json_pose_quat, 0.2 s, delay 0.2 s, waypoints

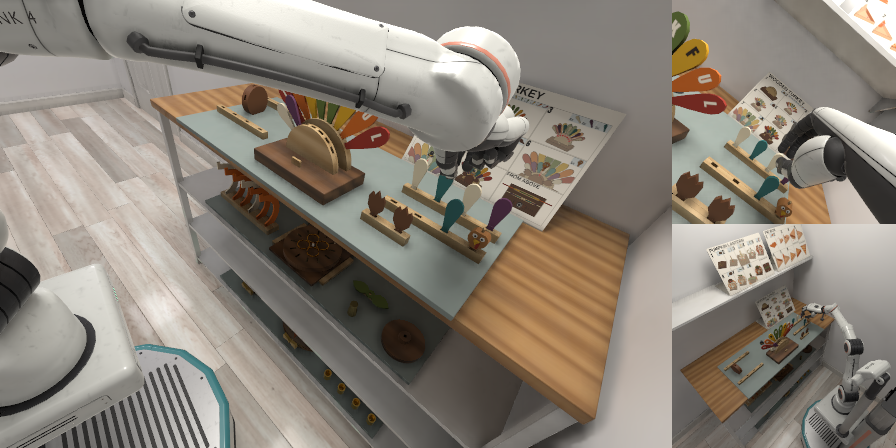R 741 -239 1037, 39 7 -92, 89 23 40, 12, tips 23 70 172, 30 102 178, 6 103 178, -14 57 94, -31 56 85. Base. Camera 253 -458 1297, 54 54 -65, 77 -62 12
{"arm": {"position": [0.741, -0.239, 1.037], "rotation": [0.136, 0.601, 0.773, 0.151], "gripper": 0.012, "thumb": [0.023, 0.070, 0.172], "index": [0.030, 0.102, 0.178], "middle": [0.006, 0.103, 0.178], "ring": [-0.014, 0.057, 0.094], "little": [-0.031, 0.056, 0.085]}, "base": [0.000, 0.000, 0.000]}

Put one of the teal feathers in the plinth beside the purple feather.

{"arm": {"position": [0.758, -0.260, 1.014], "rotation": [0.132, 0.605, 0.768, 0.164], "thumb": [0.023, 0.069, 0.172], "little": [-0.030, 0.056, 0.085]}}
